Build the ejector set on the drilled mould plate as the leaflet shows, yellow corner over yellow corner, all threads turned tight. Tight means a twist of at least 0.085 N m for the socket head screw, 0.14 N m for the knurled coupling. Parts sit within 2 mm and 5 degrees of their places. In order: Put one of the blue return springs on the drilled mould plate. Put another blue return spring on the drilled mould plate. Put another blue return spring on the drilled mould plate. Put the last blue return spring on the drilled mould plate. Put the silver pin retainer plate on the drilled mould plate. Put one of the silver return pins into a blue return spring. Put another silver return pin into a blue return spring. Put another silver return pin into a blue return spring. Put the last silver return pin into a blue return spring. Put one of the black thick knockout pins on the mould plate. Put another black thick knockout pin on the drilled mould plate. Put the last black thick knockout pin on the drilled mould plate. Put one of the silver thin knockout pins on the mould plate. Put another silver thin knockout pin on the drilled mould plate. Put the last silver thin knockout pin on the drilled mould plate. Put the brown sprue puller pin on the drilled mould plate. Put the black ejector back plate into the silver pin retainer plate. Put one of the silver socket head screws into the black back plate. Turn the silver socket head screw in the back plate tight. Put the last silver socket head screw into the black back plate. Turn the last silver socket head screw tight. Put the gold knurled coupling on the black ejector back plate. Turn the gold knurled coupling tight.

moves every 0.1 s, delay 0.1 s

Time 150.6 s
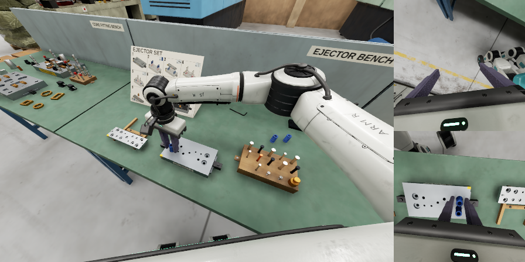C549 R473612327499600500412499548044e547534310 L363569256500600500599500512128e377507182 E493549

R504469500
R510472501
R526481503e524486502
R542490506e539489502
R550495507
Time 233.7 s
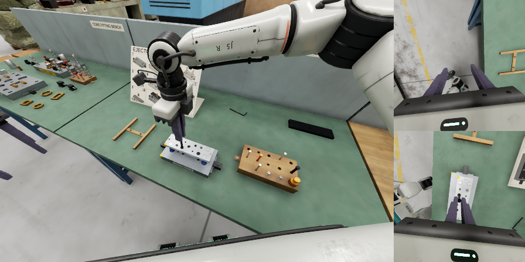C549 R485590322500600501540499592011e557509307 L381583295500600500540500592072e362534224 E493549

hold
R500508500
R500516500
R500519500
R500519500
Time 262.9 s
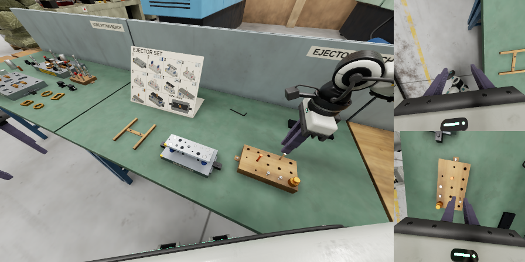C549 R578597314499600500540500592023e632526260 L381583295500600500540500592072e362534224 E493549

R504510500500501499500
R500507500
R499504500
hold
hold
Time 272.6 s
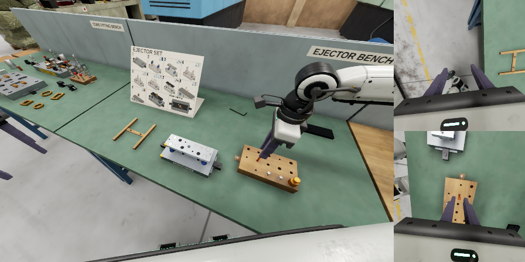C549 R558601313500600500541500591025e622518276 L381583295500600500540500592072e362534224 E493549

hold
hold
R499505500
R499509500
R500509500
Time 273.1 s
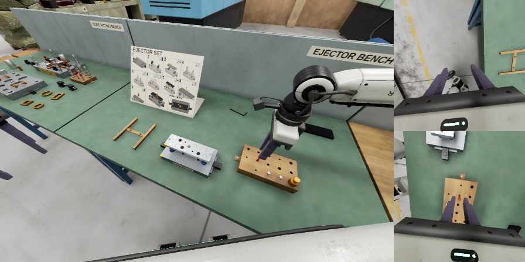C549 R558603313500600500541500591025e622519277 L381583295500600500540500592072e362534224 E493549

R500506500
R500503500500500501500
hold
hold
R500500500500500500475
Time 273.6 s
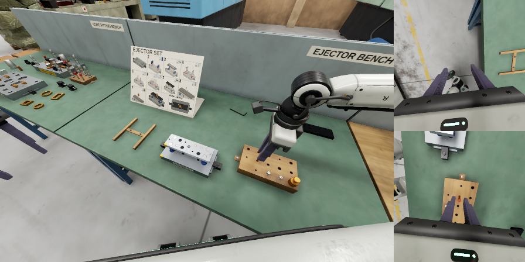C549 R558604313500600500540500591025e622520277 L381583295500600500540500592072e362534224 E493549

hold
hold
hold
hold
hold
R500490500
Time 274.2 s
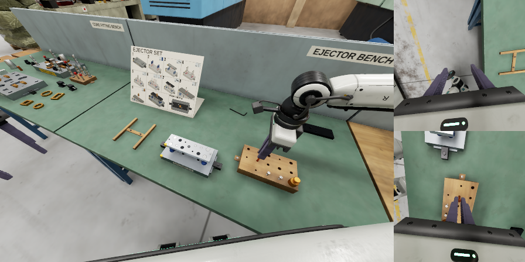C549 R558604313500600500541500591009e622520277 L381583295500600500540500592072e362534224 E493549

R500480500
R500473500
R498470500
R491468502e493484503
R481468503
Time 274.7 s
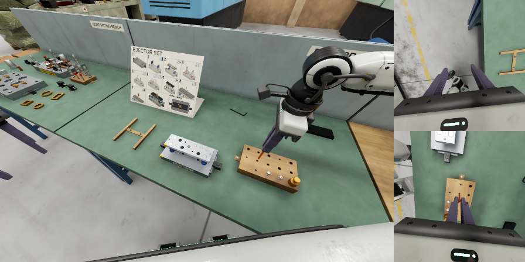C549 R556590313499600500541500591009e621515276 L381583295500600500540500592072e362534224 E493549

R467474505
R456482507
R450489508
R449493508e457482528
R449496508e455485525
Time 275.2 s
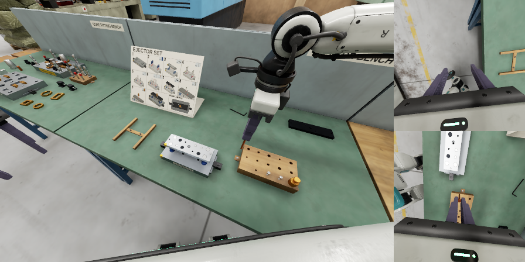C549 R533580317501600500541500591009e602504290 L381583295500600500540500592072e362534224 E493549

R449498508e455491523
R449499508e453495521
R449500508e453496517
R449502508
R451504508
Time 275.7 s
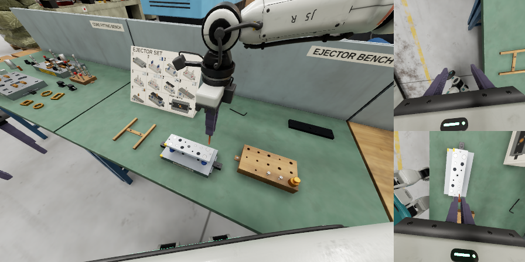C549 R504580321500600500541500591009e576500301 L381583295500600500540500592072e362534224 E493549

R461508506
R473512504
R487512503
R497510501500500500500
R500507500
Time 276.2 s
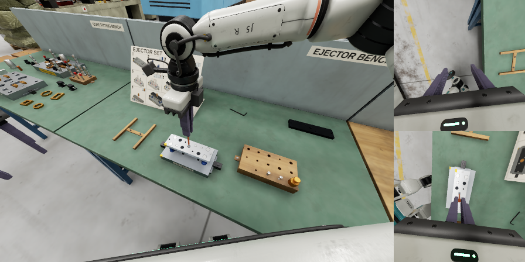C549 R492585323500600500541500591009e563504305 L381583295500600500540500592072e362534224 E493549

R500504500
R500502500
hold
hold
hold
R501504501
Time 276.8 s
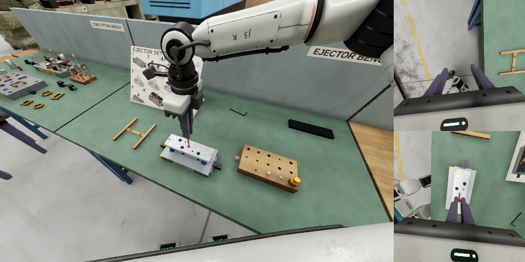C549 R491587323500600500541500591009e563504305 L381583295500600500540500592072e362534224 E493549

R501508501
R500508500
R500507500
hold
hold
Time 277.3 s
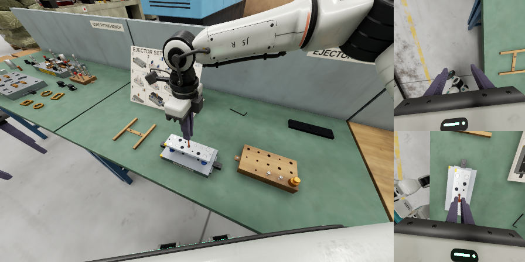C549 R492590323500600500541500591009e563506306 L381583295500600500540500592072e362534224 E493549

R500500500
hold
R500501500
R499507500
R499515500
R500519500
R500519500
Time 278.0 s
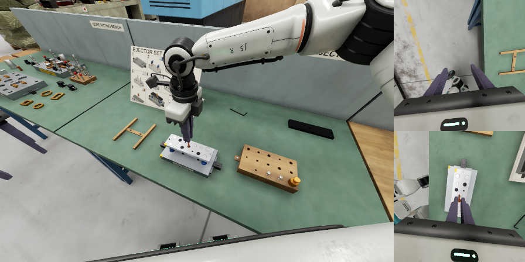C549 R491595323500600500540500591009e562509307 L381583295500600500540500592072e362534224 E493549

R500518500
R500518500e497505502
R500514500
R500509500500500500510
R500505500500500500508
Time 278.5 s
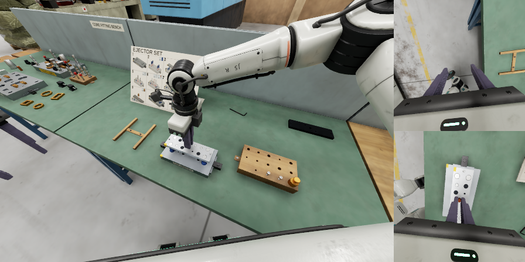C549 R492604323500600500541500591009e561512308 L381583295500600500540500592072e362534224 E493549

hold
hold
hold
hold
hold
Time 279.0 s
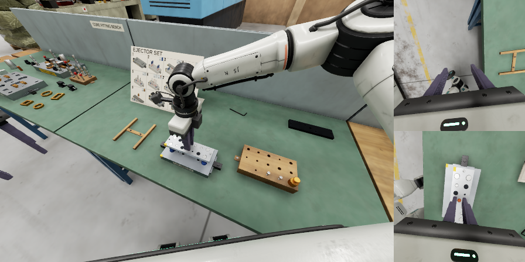C549 R492605323500600500541500591017e561512308 L381583295500600500540500592072e362534224 E493549

hold
R500487500
R500474500
R500465500
R500462500
R500469500
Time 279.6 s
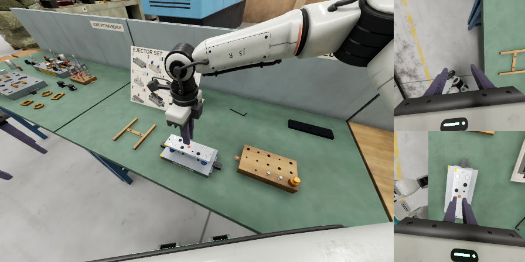C549 R491591323500600500541500591017e563506306 L381583295500600500540500592072e362534224 E493549

R501480500
R500490500
hold
hold
hold
B500500504
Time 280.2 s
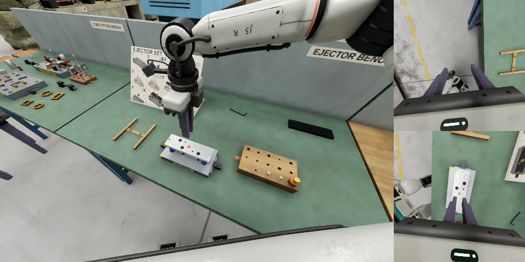C549 R492585323500600500541500591017e563504305 L381583295500600500540500592072e362534224 E493549

B500500517
B500500535
L499500498 B500500550
R498500500 B500500559
R499500500 L499500499 B500500562
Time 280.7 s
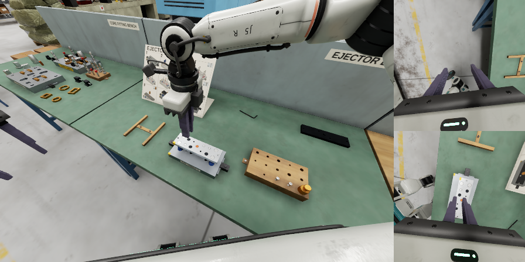C549 R491585323500600500541500591017e560504306 L381583294500600500540500592072e362534220 E493549

B500500559
B500500550
B500500536
R501500500 L501500501 B500500519
hold
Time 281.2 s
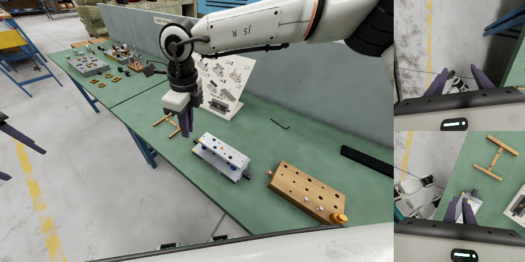C549 R491585323501600500541500591017e562504305 L380583295500600501540499592072e362534223 E493549

L501500501
R501500500
L500500500
hold
hold
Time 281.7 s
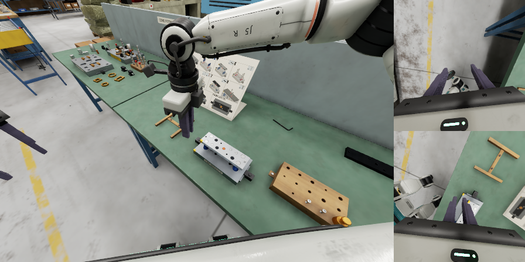C549 R492585323500600500541500591017e563504305 L381583295500600500540500592072e362534224 E493549

R510498499500500500540
R523496498500501500540
R538496497500502500540
R548499497500502500540
R552500497500502500539
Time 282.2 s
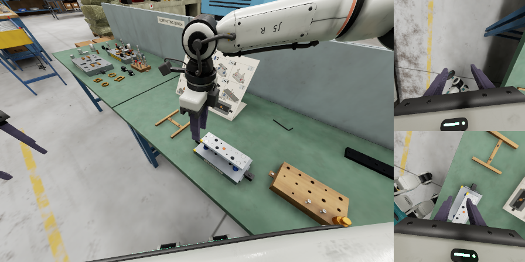C549 R507584322500600500543500590057e578503302 L381583295500600500540500592072e362534224 E493549

R553500496499502500500
R553500496499503499500e546503480
R553500496500503499500e543502476
R553500496500502499500
R553500496500502499500
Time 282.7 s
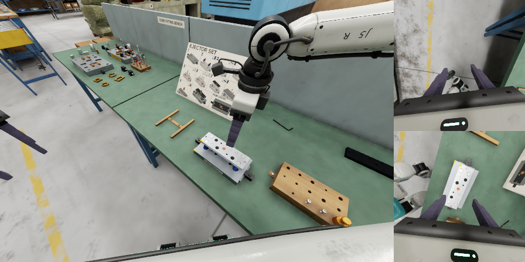C549 R536584320500600500547500588084e605506289 L381583295500600500540500592072e362534224 E493549

R553500496499503499500
R553500497
R553500497500502499500
R553500496500503499500e529517465
R553500496e525518465
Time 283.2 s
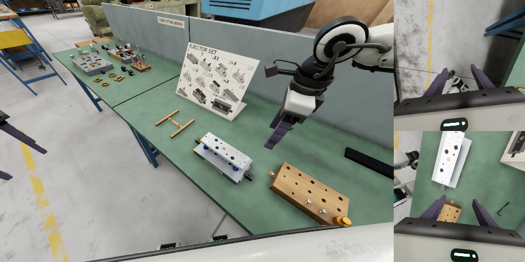C549 R566584318499600500551500586084e625516271 L381583295500600500540500592072e362534224 E493549

R553500497500502499500e521522467
R553500497500503499500e518522467
R554500497500503499500
R554500497500503499500
R554500497
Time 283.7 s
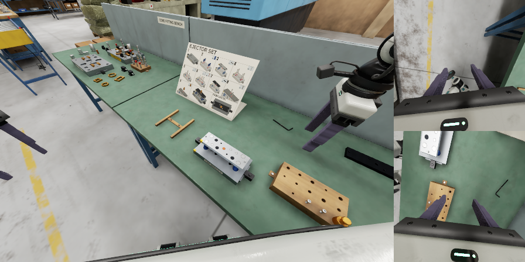C549 R595584315499600500555500584084e634529252 L381583295500600500540500592072e362534224 E493549

R554499497500502499500
R554499497500503499500
R554499497499503498500
R554500497499502498500
R553500498500502499500
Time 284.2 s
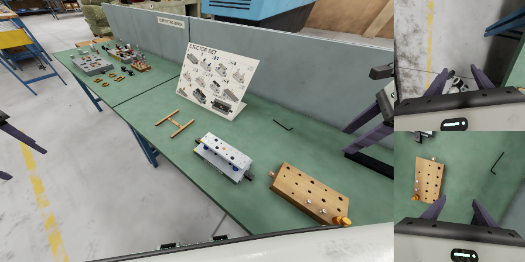C549 R625584313499600500558501581084e636537242 L381583295500600500540500592072e362534224 E493549

R554499498500503499500
R554500498500503499500
R554502498501503499500
R554505498501502498500e499500504
R553510498500502498500
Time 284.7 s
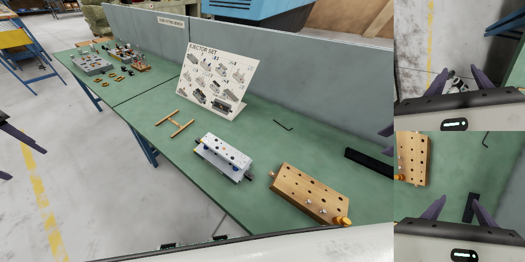C549 R654585311499600500562501578084e636538241 L381583295500600500540500592072e362534224 E493549

R550516498500503498500
R547523499
R539533500500502499500
R530540501500503499500
R519539501501502498500
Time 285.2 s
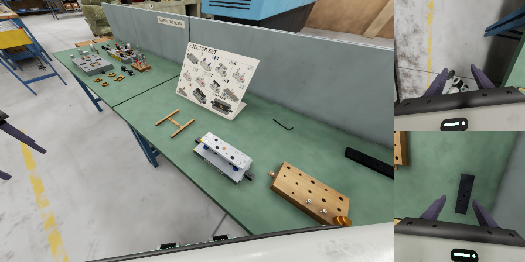C549 R676601309499600499566502575084e636534247 L381582295500600500540500592072e362534224 E493549

R509534502501501498500
R503524502501501499500
R502515502
R501508501
R500504501
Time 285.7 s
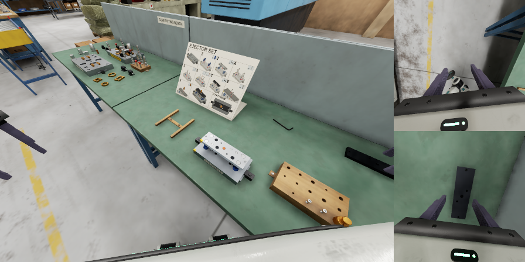C549 R679613309500600500567500575084e635535249 L381582295500600500540500592072e362534224 E493549

R500502501
hold
hold
hold
R500505505
R501511508
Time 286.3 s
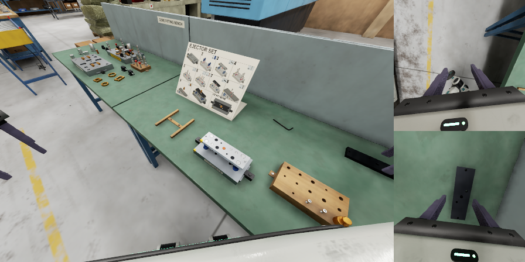C549 R679614310500600500567500574084e635534251 L381582295500600500540500592072e362534224 E493549

R501515506
R500516502
R500513500
R500508500
R500504501
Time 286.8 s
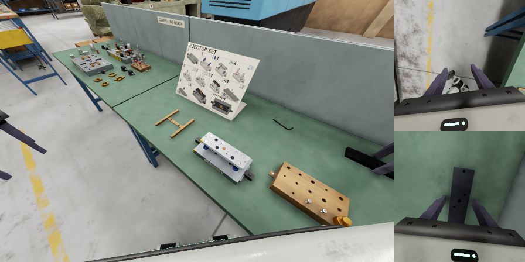C549 R679621312500600500567500575084e634535255 L381582295500600500540500592072e362534224 E493549

hold
hold
R500500499500500500460
R500500499500500500460
R500500500500500500460
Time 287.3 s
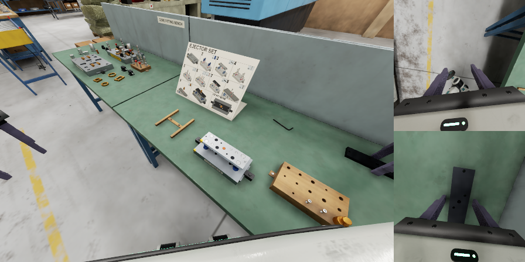C549 R679622312500600500567500575084e634535255 L381582295500600500540500592072e362534224 E493549

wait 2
R500500500500500500460
R500500500500500500490
R500500500500500500490
R500500500500500500490
hold
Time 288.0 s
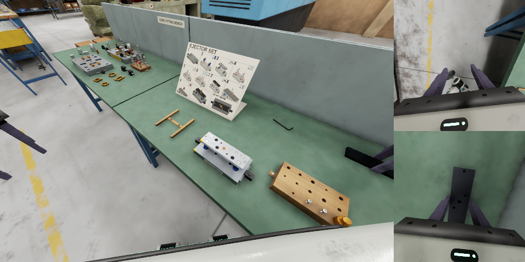C549 R679622312500600500567500575058e634535255 L381582295500600500540500592072e362534224 E493549

hold
hold
hold
R500487500
R498474500
R489460502
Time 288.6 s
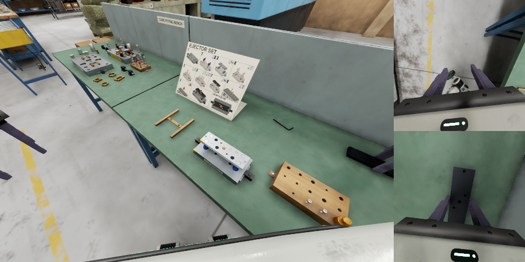C549 R678617311500600499567501575058e634534253 L380582295500600500540500592072e361534224 E493549

R479452502
R469457503
R461468503
R455477503
R451482503
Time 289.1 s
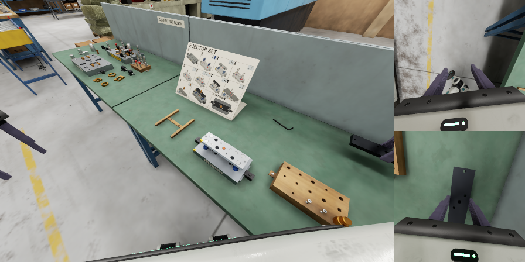C549 R661599313501600500567500574058e636537242 L381582295500600500540500592072e362534224 E493549

R449487503
R449491503
R449494503
R449496503
R448497503
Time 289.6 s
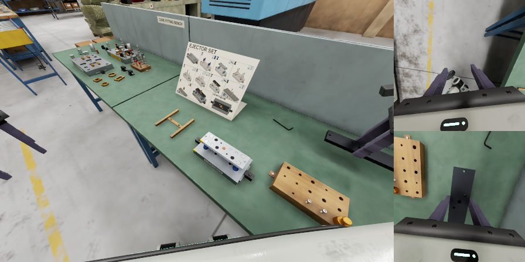C549 R634596314501600500567500574058e636537240 L381582295500600500540500592072e362534224 E493549

R448497503
R448496503
R448496503
R449497503
R449497503
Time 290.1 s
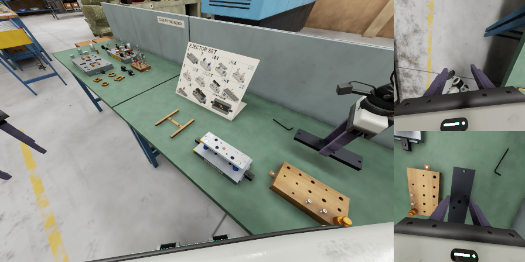C549 R606596316501600500567500574058e636534247 L381582295500600500540500592072e362534224 E493549

R450497503
R450496502e491485527
R450496502
R450496503
R450497502
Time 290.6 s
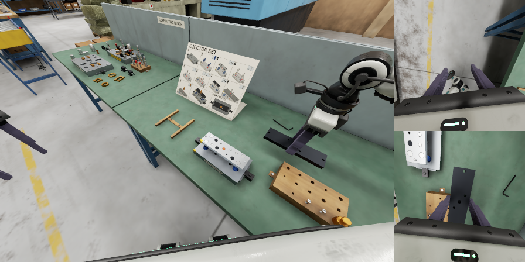C549 R579597317501600499567500574058e630528263 L381583295500600500540500592072e362534224 E493549

R450496503
R450497502e478486535
R450497502e474486535
R451496503e470488535
R451496503e468489533
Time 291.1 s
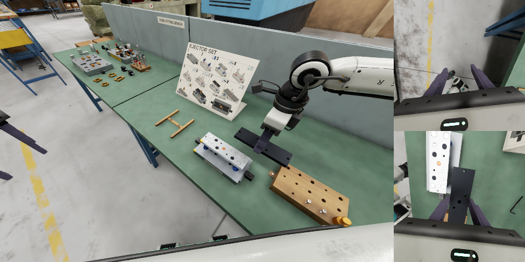C549 R552597319501600499567500574058e617521284 L381583295500600500540500592072e362534224 E493549

R450496503e466490531
R452496502e464491528
R458497502e467494523
R466498502e473497517
R481500501e485499509
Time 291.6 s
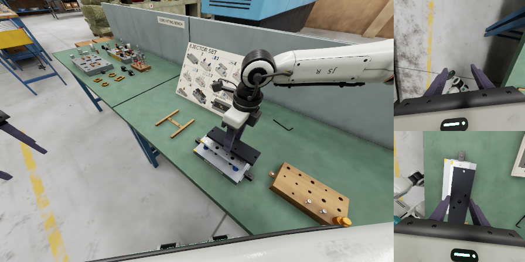C549 R527597320501600499567500575058e598517298 L381583295500600500540500592072e362534224 E493549

R494503501e495501503
R500504500e501501500
R501502500e501501500
Re500500500
hold
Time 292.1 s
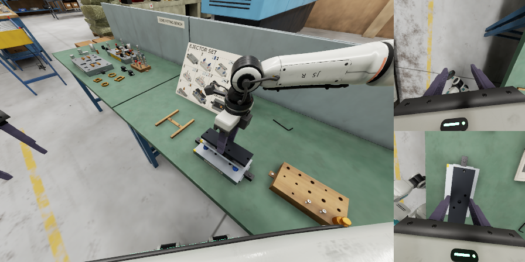C549 R526600320500600500567500575058e596519300 L381583295500600500540500592072e362534224 E493549

hold
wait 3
R498500500
R497503501501500501500
R498505501
R500505500
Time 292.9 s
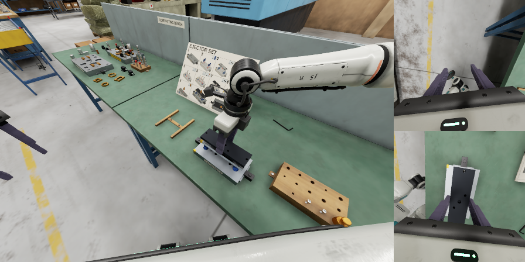C549 R525602321499600501567500575058e596520300 L381583295500600500540500592072e362534224 E493549

R500504499
R500503500
R500500500
hold
hold
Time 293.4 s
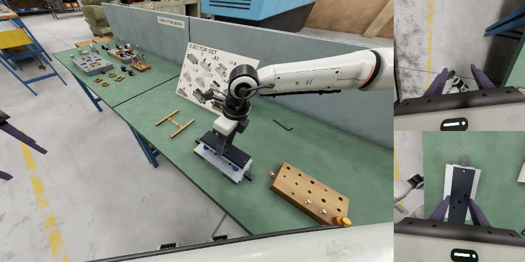C549 R525605321500600500567500575058e596521300 L381583295500600500540500592072e362534224 E493549

R500501500500500500514
hold
hold
hold
hold
hold
